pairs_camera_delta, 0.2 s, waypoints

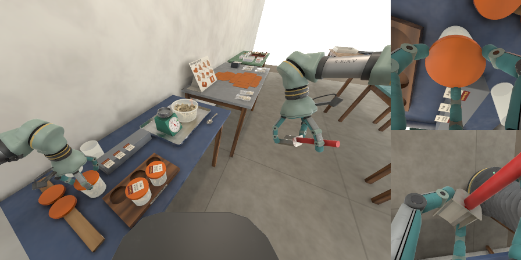R 371 29 463, 31 90 30, -83 41 -37, 89, tips 0 -11 147, 68 41 144, -54 42 145. L -442 195 525, -1 76 64, -96 18 -23, 78, tips 0 47 146, 41 -23 147, -40 -23 146. Base. Head 0 40. Camera 1369, 0 -76 -65

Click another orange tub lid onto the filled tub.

R: position x=+0 y=+0 z=+0 rotation rx=+0.1 ry=+0.0 rz=-0.1 grip=-14 thumb thumb_x=+0 thumb_y=+22 thumb_z=-14 index index_x=-2 index_y=-10 index_z=+2 middle middle_x=+5 middle_y=-21 middle_z=+2 | L: position x=+1 y=+9 z=+8 rotation rx=+0.1 ry=+0.7 rz=-0.5 grip=-15 thumb thumb_x=+0 thumb_y=-17 thumb_z=-3 index index_x=-22 index_y=+13 index_z=-5 middle middle_x=+22 middle_y=+12 middle_z=-5 | base forward=+0 left=+0 turn_left=+0.0 | head pan=+0.1 tilt=+0.0
